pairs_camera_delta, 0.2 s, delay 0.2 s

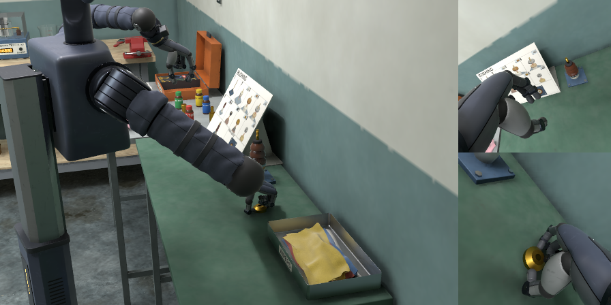R 97 183 1805, 3 93 38, 84 -23 50, 22, tips 16 21 106, 17 73 107, 7 44 65, -10 41 58, -22 41 52. L -153 -236 1876, 4 94 33, -86 21 -47, 33, tips 16 -22 125, 24 -71 126, 6 -71 126, -10 -40 66, -22 -39 59. Base. Camera 843, -2 -93 -37

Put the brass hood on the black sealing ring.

R: position x=+0 y=-3 z=-1 rotation rx=-0.1 ry=+0.0 rz=+0.0 grip=-14 thumb thumb_x=+1 thumb_y=+6 thumb_z=-1 index index_x=+1 index_y=-6 index_z=-1 middle middle_x=+0 middle_y=+1 middle_z=-2 ring ring_x=-1 ring_y=+2 ring_z=-2 little little_x=+0 little_y=+0 little_z=-1 | L: position x=+0 y=+0 z=+0 grip=+1 thumb thumb_x=+0 thumb_y=+0 thumb_z=+0 index index_x=+0 index_y=-1 index_z=+0 middle middle_x=+0 middle_y=+0 middle_z=+0 ring ring_x=+0 ring_y=+0 ring_z=+0 little little_x=+0 little_y=+0 little_z=+0 | base forward=+0 left=+0 turn_left=+0.0
